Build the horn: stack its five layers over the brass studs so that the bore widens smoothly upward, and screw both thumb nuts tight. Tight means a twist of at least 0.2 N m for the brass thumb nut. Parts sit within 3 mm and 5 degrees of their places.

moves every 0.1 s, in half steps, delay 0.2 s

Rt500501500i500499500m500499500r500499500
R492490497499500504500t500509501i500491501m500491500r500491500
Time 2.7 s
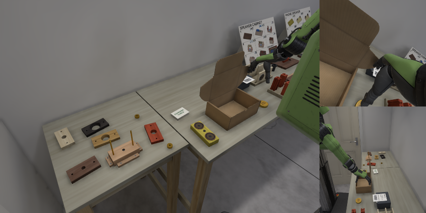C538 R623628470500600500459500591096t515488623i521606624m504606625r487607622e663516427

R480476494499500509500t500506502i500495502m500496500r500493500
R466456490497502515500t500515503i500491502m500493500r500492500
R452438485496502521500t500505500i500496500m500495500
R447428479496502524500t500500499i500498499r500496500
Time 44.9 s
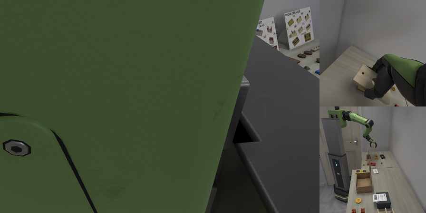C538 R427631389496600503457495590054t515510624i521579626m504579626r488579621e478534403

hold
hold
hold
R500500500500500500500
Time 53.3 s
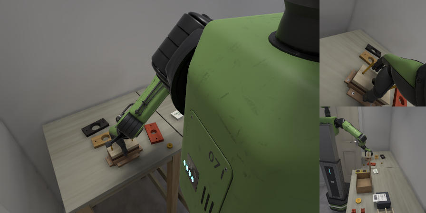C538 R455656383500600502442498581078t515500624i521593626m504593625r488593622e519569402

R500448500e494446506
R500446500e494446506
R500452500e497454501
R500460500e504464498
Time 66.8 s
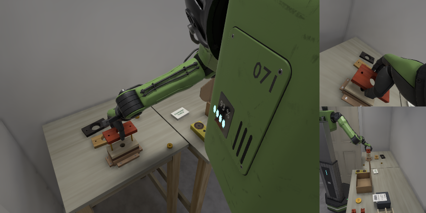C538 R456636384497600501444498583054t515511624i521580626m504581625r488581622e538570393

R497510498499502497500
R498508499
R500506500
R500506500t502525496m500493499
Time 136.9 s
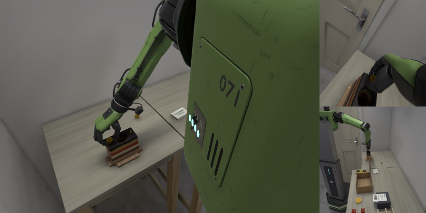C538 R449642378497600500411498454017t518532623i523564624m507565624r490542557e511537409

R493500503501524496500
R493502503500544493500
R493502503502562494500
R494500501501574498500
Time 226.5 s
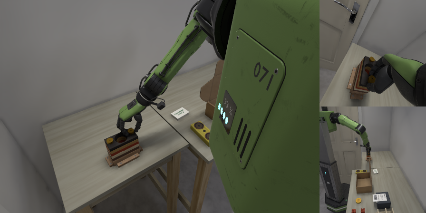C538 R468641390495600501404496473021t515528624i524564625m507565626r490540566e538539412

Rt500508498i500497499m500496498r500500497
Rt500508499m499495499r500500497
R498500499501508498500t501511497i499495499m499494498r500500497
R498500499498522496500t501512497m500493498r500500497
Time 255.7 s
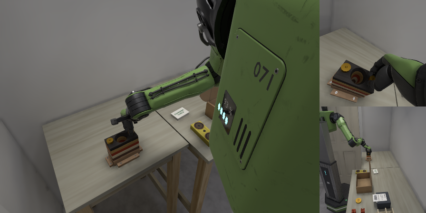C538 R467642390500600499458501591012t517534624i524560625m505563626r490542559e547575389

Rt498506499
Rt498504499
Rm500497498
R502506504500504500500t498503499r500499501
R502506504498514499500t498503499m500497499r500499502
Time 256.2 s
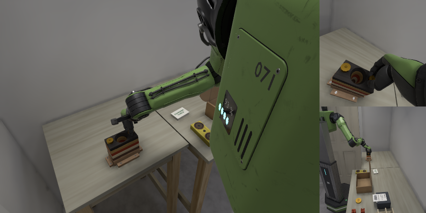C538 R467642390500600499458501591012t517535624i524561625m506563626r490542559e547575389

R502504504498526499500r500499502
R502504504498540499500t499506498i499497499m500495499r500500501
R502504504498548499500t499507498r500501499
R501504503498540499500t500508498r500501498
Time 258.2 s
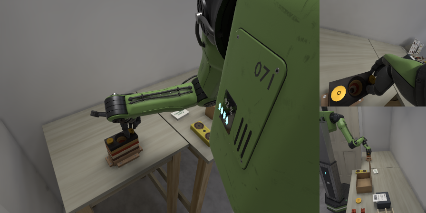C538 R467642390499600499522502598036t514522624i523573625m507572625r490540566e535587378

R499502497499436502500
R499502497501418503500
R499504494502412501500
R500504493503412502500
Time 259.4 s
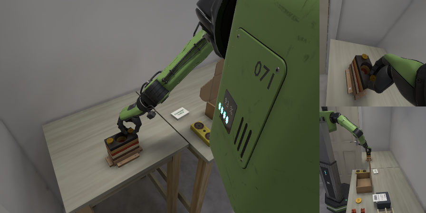C538 R468642390498600500400498503015t518535622i523565624m506566624r490540564e542544409

R501500503502478504500t500517495i499491498m500491497r500500497
R502502501501492503500t502526490i498487496m500487495r500500497
Rt501519493i499492498m500490497r500500497
Rt501518494m499489497r500500497
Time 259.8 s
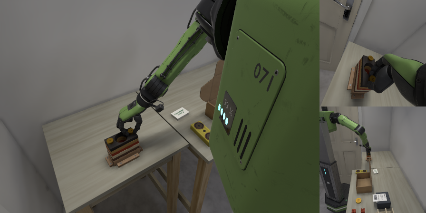C538 R468642390496600501402496482014t517534622i523562624m506565624r490540563e540541411

Rt499519493i499493498m499487496
Rt499521492i499493498m499486495r500501497
Rt499521491m500486494
Rt499523491i499493498m500484494r500501498
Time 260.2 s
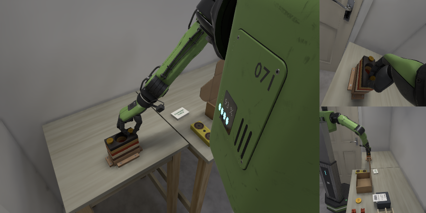C538 R468642389496600501402496482012t518535623i523559623m506565625r490540559e540541411

Rt498520492i499494499m500484494r500501498
Ri499492498
Rt497517493m499483493r500501499
Rt496512496m499484494r500501499
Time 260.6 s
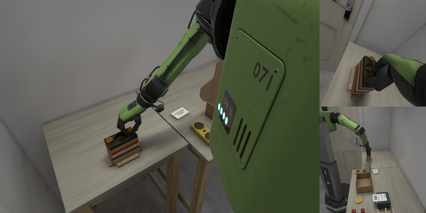C538 R467642389496600501402496482001t519542621i522554622m506563625r490542556e540541411

Rt499504499i500500501m500491497r500501498
Rt500493504i500501501m500497500
Rt499481507i500505503m501507504r500498508
Rt497479507i501504501
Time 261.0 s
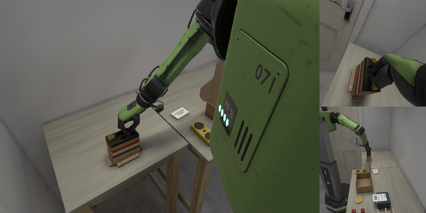C538 R467642389495600500402496481000t517552618i523556624m506553622r490543555e540541411

Rt496476507
Rt495483504r500499505
R504506508t494491502
Rt495499500
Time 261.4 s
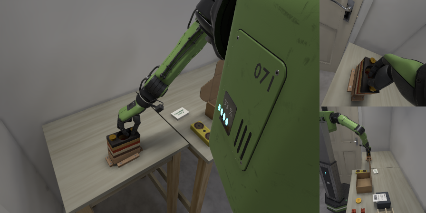C538 R467642389495600501402496482013t519532625i524560625m506561626r490541564e540541411

Rt498504499
Rt500504499m500496499
hold
R500502500
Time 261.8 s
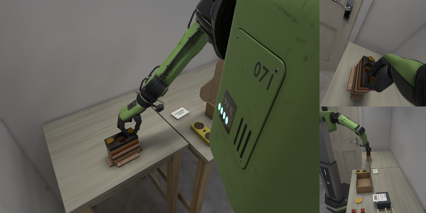C538 R467642390496600501402496482016t515530625i524561625m506563626r490540566e540541411

Rt500494500i500509500m500507499
Rt500492499i500511500m500509499
Rt499491499i499509500m499509499
Rt499495500i499503500m500503500
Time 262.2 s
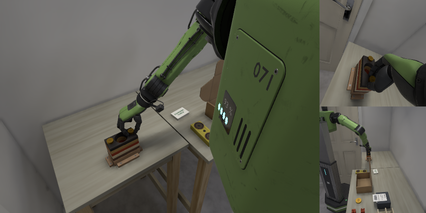C538 R467642390496600501402496482026t515527624i524568625m507568625r490540566e540541411

R500500500t500499500i500499500
Rt500502500m500498500
Ri500499500
Rm500499500
hold
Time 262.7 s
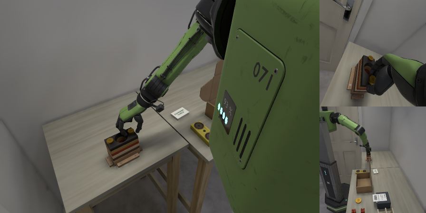C538 R468642390496600501402496482031t515524624i524570625m506570625r490540566e540541411

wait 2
R500498500
R499496502499500497500t500503500i500496500m500496500
Rt500510500i500490500m500490500
Rt501506499i500497499m500497499r500500499
R500500500t500501500i500498500m500498500r500501500
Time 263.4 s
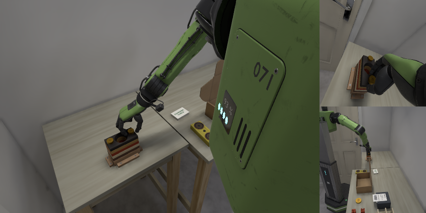C538 R467642390497600501402497482027t515525624i524567625m506567625r490540566e539540411

Rt500504499i500497499m500497499
Rt501515496i499491498m499491497r500500498
Rt503526491i498487496m499486494r500500497
Rt503527489i498486495m499485493
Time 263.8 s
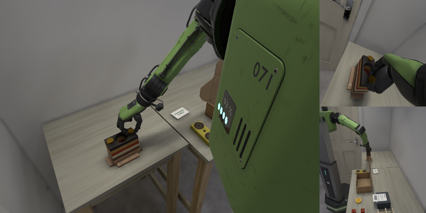C538 R468642390497600500402497482019t515529624i524563625m506564625r490541566e539540411

R500500500500502500500t502520493i498491497m500489496r500500497
R500500500498508499500t501518494r500500497
R498500499499518497500
R497500501499528497500r500501497
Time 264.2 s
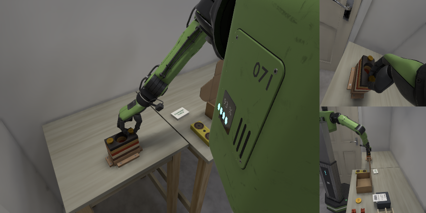C538 R468642390497600500401497483016t516531624i524561625m506564625r490541562e539540411

R499500502499536497500
R500502500498538499500
R500502500500538500500r500501497
R500500500500532500500t501520493
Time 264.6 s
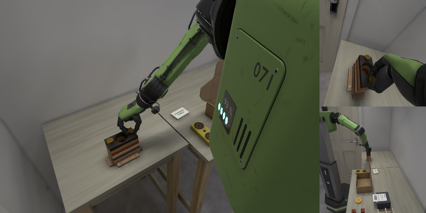C538 R467642390499600500400499506016t515531624i523561625m506563625r490542559e542544409

R500502500500522500500t502523492i499490497m499488495r500501498
R500502500500510500500t502521492r500501499
Rt502520493i499491497m499489495
Rt502522492i498490497m500488495
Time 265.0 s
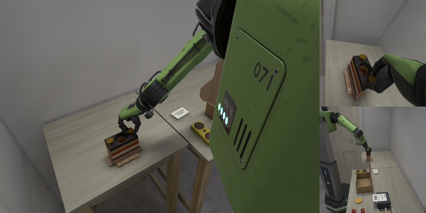C538 R467642390498600500404499526016t515531624i524561625m506563625r490543556e545548407

Rt502520493i498492497m500489495
Rt502522492i498491497m500488495
Rt503525490i498489496m499487494
Rt503526490i498488496m499486494
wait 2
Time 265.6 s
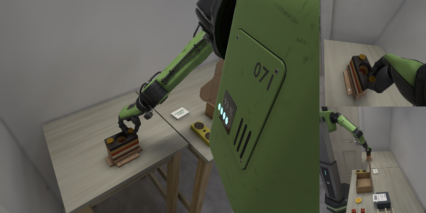C538 R467642390498600500404498527015t515531624i523561625m506563625r490543555e545548407

hold
hold
Rt502525490i498489496m500487494
hold
Rt502524491i499490496m500487495
hold
hold
hold
Rt502523491i498490497
hold
hold
Rm499488495
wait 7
R499502502500510500500
R501502503500522500500
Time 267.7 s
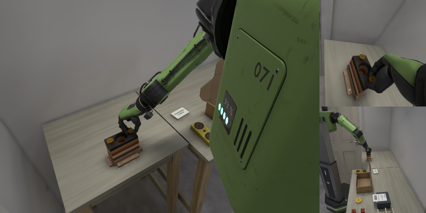C538 R467642390498600500404498527015t515531624i524560625m506563625r490543555e545548407

R501502503500534500500
R499502502500542500500
R499502502500544500500
R499502502501544498500
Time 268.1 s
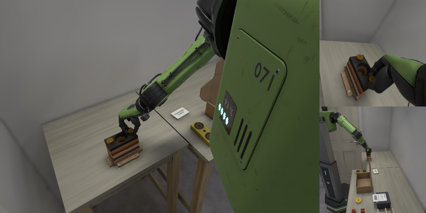C538 R467642390498600500411498545015t515531624i524560625m506563625r490543555e548555403

R499502502501538498500
R499502502500526500500
R499502502500514500500
hold
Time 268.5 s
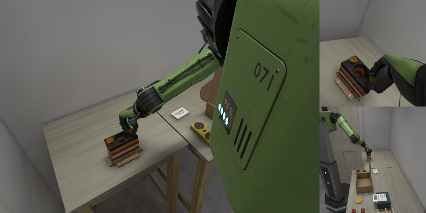C538 R467642390499600501427498569015t515531624i524560625m506563625r490543555e550565397

hold
R501502503500506500500
R501502503500514500500
R501502503498522499500
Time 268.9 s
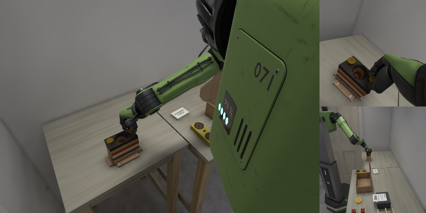C538 R467642390499600501431499572015t515531624i524560625m506563625r490543555e550566396

R502502501498528499500
R502502501499526497500
R502502501499518497500
R502502501500510500500
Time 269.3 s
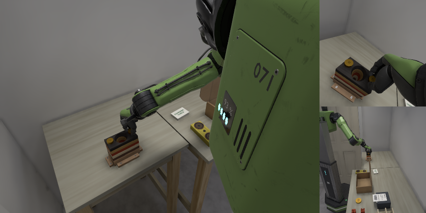C538 R467642390499600500444500583015t515531624i524560625m506563625r490543555e548571392

hold
hold
R502502501500510500500
R503502502498522499500
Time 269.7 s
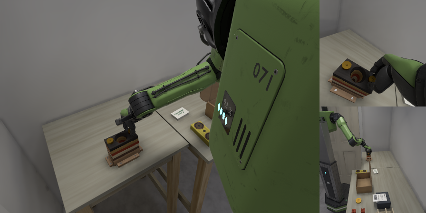C538 R467642390500600500449500586015t515531624i524560625m506563625r490543555e548572391

R503502502498532499500
R502502501498540499500
R502502501498536499500
R503502499498526499500
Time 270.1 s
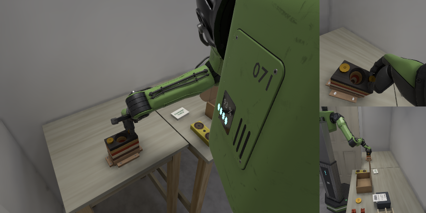C538 R467642390499600499466501594015t515531624i524560625m506563625r490543555e545578387

R503502499498514499500
hold
hold
R503502499500500500500t502518494i498492497m500491496
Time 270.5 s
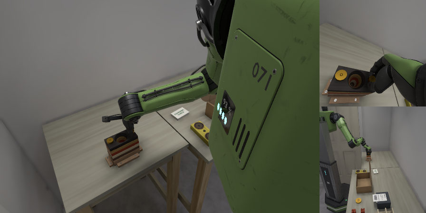C538 R467642390500600498482502598015t514531624i524560625m506563625r490543555e543580385

Rt501506498i499497499m500497499
Rt500499500i500501500m500501500
Rt500498500i500502500m500502500
Rt500497500i500503500m500503500
Rt500494500i500508500m500507500r500499502
Rt500493500i500509500r500499505
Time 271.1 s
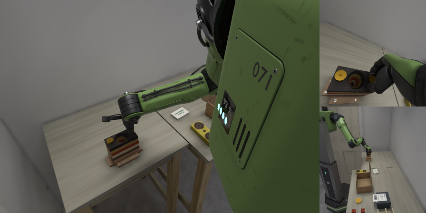C538 R467642390500600498482502598020t514528624i524563625m506565625r490543555e543580385

R500500500r500499505
Rt501498501i500505501m500503501r500499505
Rr500499505
Ri500501500m500501500r500499504
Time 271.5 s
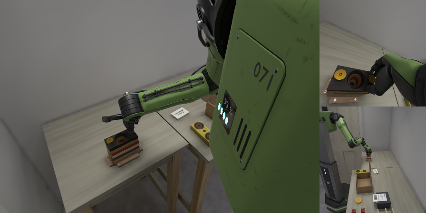C538 R467642390500600498482502598034t514522624i524571625m506571625r490542560e543580385

Rr500499503
hold
hold
hold
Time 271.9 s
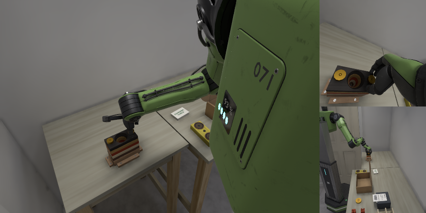C538 R467642391500600498482502598036t515522625i524573625m506573625r490540566e543580385

hold
R498500499500484500500i500499500m500499500
R498500499502466501500
R498500499503448499500
R499500497504436501500
R502500497503430502500
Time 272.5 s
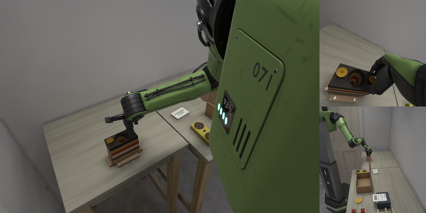C538 R467642390500600499465501594035t515522625i524572625m506572625r490540566e547575389

R504502498501430503500t499501499i500498500m500498500
R503502499501442503500t499505499i499499500
R502502501500460500500t500511498i499496500m500496499r500500498
R499502502500478500500t501516497i499494499m500494498r500500497
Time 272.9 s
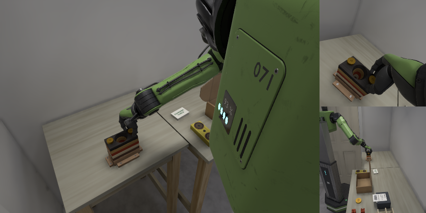C538 R467642390499600501424498565032t516523624i524571625m506571625r490540566e550561400

R498502503500490500500t501515496i499493498m500493498r500500497
Rt499494501i501497500m500498501r500500502
R497500501m500504502
Rt499503500i500500501m500499500r500500502
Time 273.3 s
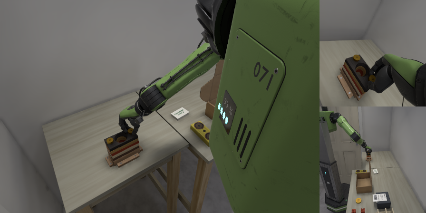C538 R467642390498600501415498552015t516534622i523565624m506565624r490540563e549557402

Rt501519495i499494498m500492497r500501498
Rt503529490i498489497m500487495r500500497
Rt499497501i500502501m500502501r500500501
Rt500505499i500498500m500498500r500500501
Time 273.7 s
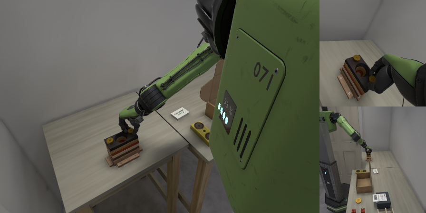C538 R467642390498600501415498552014t516534623i523562624m506564624r490541564e549557402

Rt501515494i499493498m500491497r500500499
Rt502525490i499488496m500487495r500500497
R501502503500502500500
R499500502500508500500i499491497m499488496r500500497
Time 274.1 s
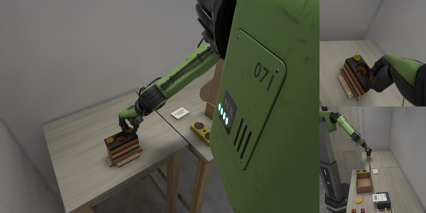C538 R467642390498600501415498552010t517536622i523560624m506562624r490541563e549557402

R499502502500514500500t501522491i498492498m499487495
R500502500500522500500t500520491i498493498m499486494r500501497
R501502503500528500500t500518493m500486495r500501497
R499502504500526500500t499514494i499496498m500487495
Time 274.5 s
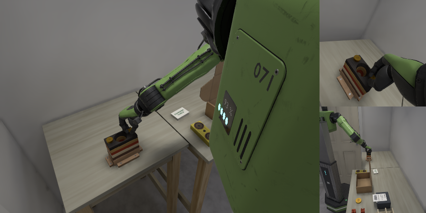C538 R467642390498600501419498558004t518540622i523555623m506564625r490541560e549561400

R502502504501520498500t497509497i500499500m500489496r500501498
Rt496504499i500501501m500493498r500501498
R502500504500504500500t496502500i500502501m500496499
Rt496500501r500501499
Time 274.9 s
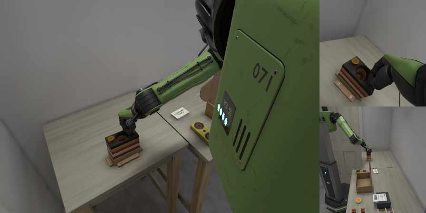C538 R466642390499600501429499571000t520544621i522553623m506560624r490542557e550566396

Rt496497502i501502501m500498500
Rt496496501m500499500r500500502
Rt496496501r500499503
R505504503r500498504
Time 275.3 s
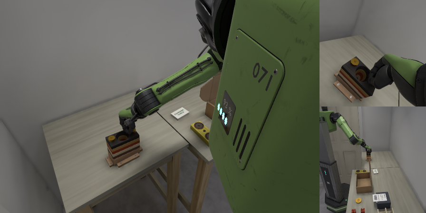C538 R466642390499600501430498571000t519542623i523556624m507560625r490543556e549566396

Rt496496501i500502501m500499500
Rt497491501i500507501m500504500r500499504
Rt497485501i500513501m499509500r500499505
Rt497485501i500514500m499510500r500499505
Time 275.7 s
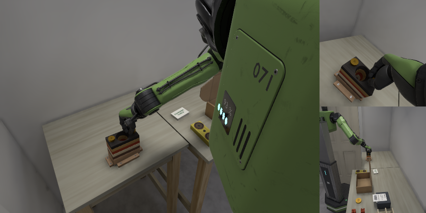C538 R466642390499600501430498571006t518538624i523558625m507562625r490541560e549566396

Rt498490500r500500504
Rm500503500r500500502
hold
hold
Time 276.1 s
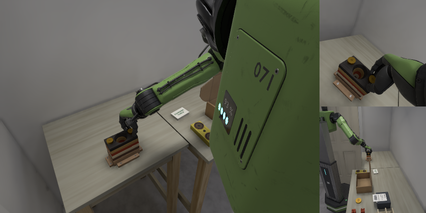C538 R467642390499600501430499572034t515523624i523572625m506572625r490540566e550566396

R496500502
hold
hold
hold
hold
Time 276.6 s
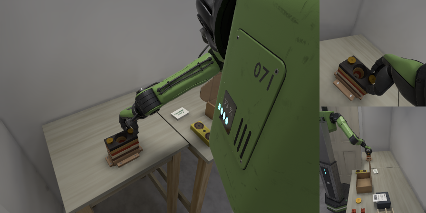C538 R467642390499600501430499572036t515521624i523573625m506572625r490540566e550566396

R499500502500484500500
R499500502502466501500
R501500503500448500500
R502500501500432500500
R501500503498426499500
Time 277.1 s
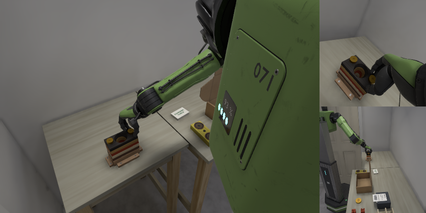C538 R467642390499600501419498558036t515521624i523573625m506572625r490540566e549558402

R499500502498428499500
R500500500500442500500
R500498500500458500500t500502500i500497500m500498500
R500498500500478500500t500506499i500498500m500497499r500500499
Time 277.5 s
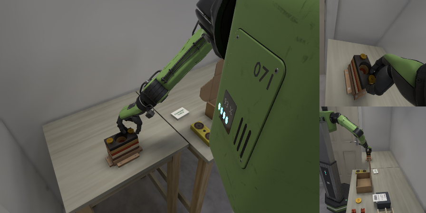C538 R467642390499600500400499509036t515521624i523573625m506572625r490540566e541543410

R500500500500492500500t500502500i500498500m500498500r501500500
R501500498500498500500t500507499i500497499m500497499r500500499
Rt500498500i500501500m500501500r500500501
Rt500505499i500497499m500497499r500500499
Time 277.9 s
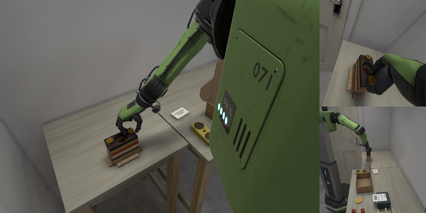C538 R467642391499600500400499494030t515525624i523570625m506570625r490540566e539541411

Rt500497501i500501501m500501501r500500501
Rt500501501i500498501m500498501
Rt500502501i500491501m500497501
R500500500t500504500i500495500m500495500
Rt500505500i500494500m500495500
